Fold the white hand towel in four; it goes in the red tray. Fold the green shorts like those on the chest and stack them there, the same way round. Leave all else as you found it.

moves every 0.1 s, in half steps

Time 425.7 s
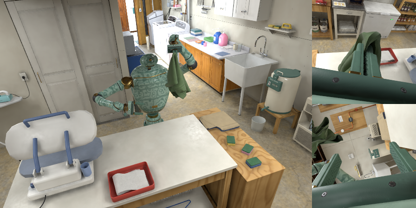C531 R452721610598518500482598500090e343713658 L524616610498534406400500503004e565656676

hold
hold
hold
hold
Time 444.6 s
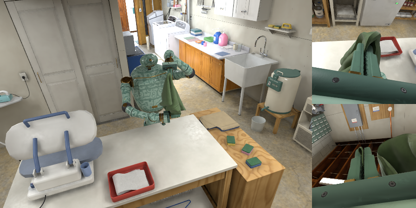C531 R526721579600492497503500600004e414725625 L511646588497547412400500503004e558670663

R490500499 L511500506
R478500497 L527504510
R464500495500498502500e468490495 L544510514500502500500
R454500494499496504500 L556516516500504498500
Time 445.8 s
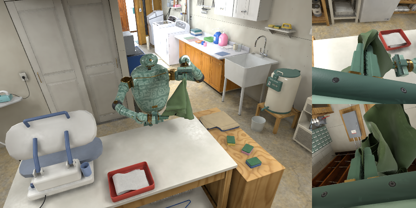C531 R501722576600506503497500600004e393716624 L539662595489547412401500513004e582690675

R452494507499496522500 L533554513500510500500
R454490510499498524500 L529554512500510500500
R456486510499498524500 L526556514500510500500
R458486510500498526500e471434504 L522558513500510500500
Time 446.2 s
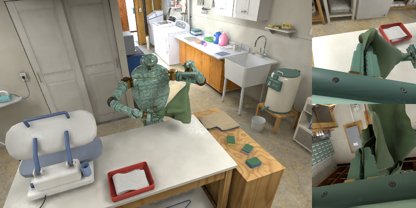C531 R492721578598522504496500600004e384706624 L546674598483547413402500520004e588701682

R462484513500498528500e477428505 L519562511500510500500
R467480516498496530500 L517562510500510500500
R473478518498496530500 L510562512500510500500
R479476519498496530500 L505562511500510500500
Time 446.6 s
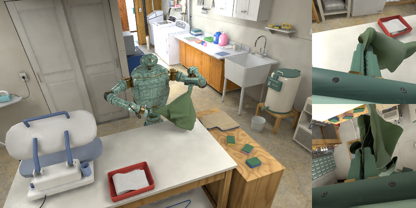C531 R485717581591542505494500600004e381691625 L549688600476547415404500527004e592711690

R485472520497496532500 L499562508500510500500
R489466519497496532500 L497558508498510500500e502548529
R492462517497494532500 L495556509498508500500
R490458517497494532500 L495554509498508502500
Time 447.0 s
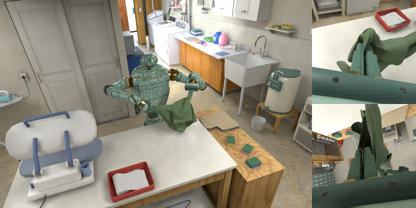C531 R483711585579561507492500600004e384677627 L549701601471546416406501533004e593721696

R490454517495494532500 L493552509498508502500
R490450517495496532500 L493550509498508502500
R490448517495496532500 L492548511498508500500
R489446519495494532500 L490546511498508500500
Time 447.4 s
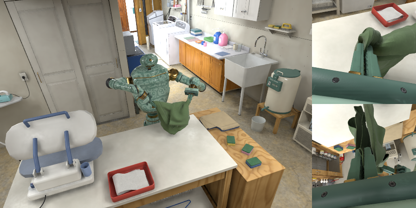C531 R481702588564576507489500599004e391664630 L547711603466545417407500538004e593728702

R491444521496494530500 L488544512498508502500
R493442521496494530500 L484544512498508502500
R497440524496494530500 L476540511498506500500
R502440527496494528500 L466536509498506500500
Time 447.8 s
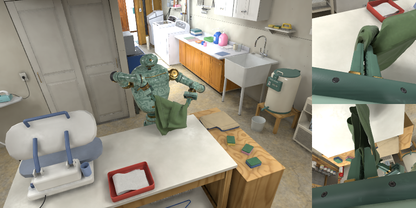C531 R479691592545589507485500599004e401653635 L544720605461543418410500543004e592733707

R508440527496494526500 L458532508498506500500
R512442528497494524500 L452530507498506502500
R513452524495496518500 L461522505498506502500e481528493
R508466517496498512500 L471514504
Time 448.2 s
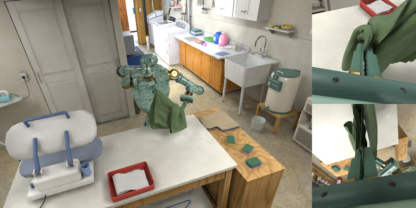C531 R482679598528596506481500598004e415646641 L535727606457541419412500547004e588739707

R503480508499498506500 L484508502
hold
L498502502
hold
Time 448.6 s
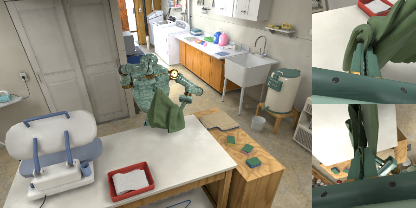C531 R483676599524597505480500598004e418645642 L533728607456540420412500548004e587741706

L500500502
hold
hold
hold
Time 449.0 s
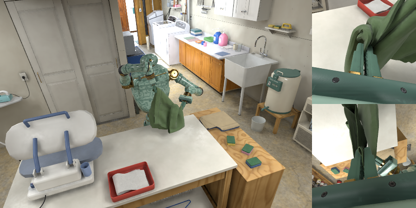C531 R483677599524597505480500598004e418645642 L532728607456540420412500548004e587741706

hold
hold
hold
hold
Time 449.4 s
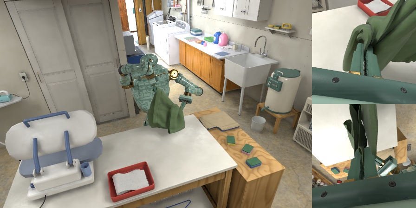C531 R483677599524597505480500598004e418645642 L532728607456540420412500548004e587741706

hold
hold
hold
hold
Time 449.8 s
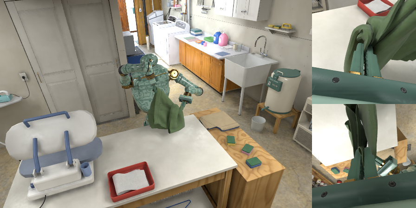C531 R483677599524597505480500598004e418645642 L532728607456540420412500548004e587741706

hold
hold
hold
hold
